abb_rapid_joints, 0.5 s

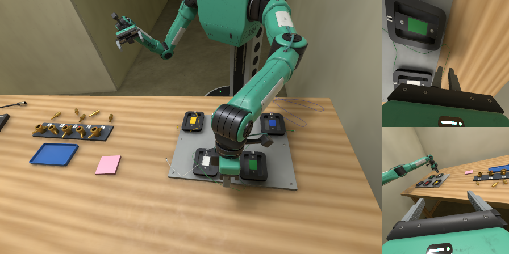R joints 25 28 8 114 -86 78 -26, 575 -231 184, 40 90 -16, 90 -42 -15, 110. L joints 89 39 -82 33 -99 83 -56, 798 562 61, 17 7 -98, 75 64 17, 16. Torso joints 494. Camera 1005 723 586, -40 -55 -74, -71 70 -13
T_ROB_R: MoveAbsJ [25.5,28.3,7.8,114.2,-85.6,77.7,-25.6], vmax, fine, tool0;
T_ROB_R: g_MoveTo 110.0;
T_ROB_L: MoveAbsJ [89.0,38.9,-82.2,32.6,-99.2,82.8,-56.2], vmax, fine, tool0;
T_ROB_L: g_MoveTo 16.0;
Set_torso [493.9];

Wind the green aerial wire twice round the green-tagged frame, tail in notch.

T_ROB_L: MoveAbsJ [87.2,39.2,-82.2,32.9,-99.2,79.8,-63.9], vmax, fine, tool0;
